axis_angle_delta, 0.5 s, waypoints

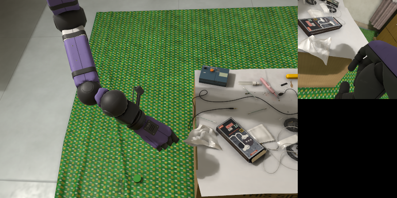R 272 -193 390, 13 19 -97, 89 -45 3, 9, tips 17 28 104, 18 67 105, 7 36 86, -8 32 78, -19 32 71. Base. Camera 333 -661 1224, -12 60 -79, 99 8 -9

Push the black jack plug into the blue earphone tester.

position: 9.5 6.8 0.8; rotation: 0.40 -0.20 -0.89 17.0; gripper: 0.4; thumb: 0.0 0.5 0.0; index: 0.0 -0.3 0.0; middle: 0.0 0.0 0.0; ring: 0.0 0.0 -0.1; little: 0.1 0.0 0.0
base: 0.0 0.0 0.0
